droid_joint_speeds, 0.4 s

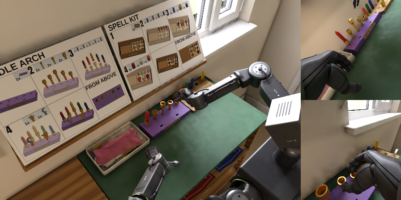R joints 104 29 -114 103 42 -79 164, 629 -110 155, 61 32 -73, 46 -89 -1, 31, tips 12 17 104, 20 62 105, 6 61 106, -9 34 55, -18 33 50. L joints 103 68 -123 130 37 -38 62, 467 187 69, 15 -8 -99, -87 45 -17, 38, tips 13 -14 105, 18 -64 105, 3 -64 105, -10 -65 102, -23 -67 92. Torso joints 653. Base. Camera 19 597 1091, 53 -45 -72, -65 -76 0

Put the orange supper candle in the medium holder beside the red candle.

[0.09, -0.03, -0.23, -0.22, 0.21, -0.06, 0.19, 0.61, 0.000, 0.000, 0.000, 0.000, 0.000, 0.000, 0.000, 0.000, 0.000, 0.000, 0.000, 0.000, 0.000, 0.000, 0.000, 0.00, 0.00, 0.00, 0.00, 0.01, 0.00, 0.00, 0.53, 0.000, 0.000, 0.000, 0.000, 0.000, 0.000, 0.000, 0.000, 0.000, 0.000, 0.000, 0.000, 0.000, 0.000, 0.000, -0.001, 0.000, 0.000, 0.000]
